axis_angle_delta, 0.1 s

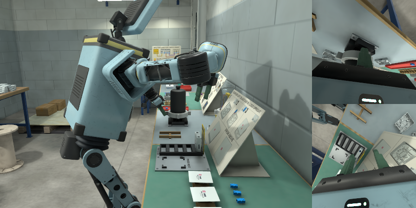R 353 -333 254, -7 25 -97, 97 26 -1, 56. L 378 63 73, 51 -11 -85, 19 98 -1, 0. Base. Camera -357 -1218 506, 45 86 -24, 88 -47 -1

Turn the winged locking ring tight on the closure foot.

right position: 0.0 0.0 0.0; rotation: -0.98 0.07 0.18 0.1
left position: 2.0 3.4 0.0; rotation: 0.03 -0.02 -1.00 14.8; gripper: 0.0
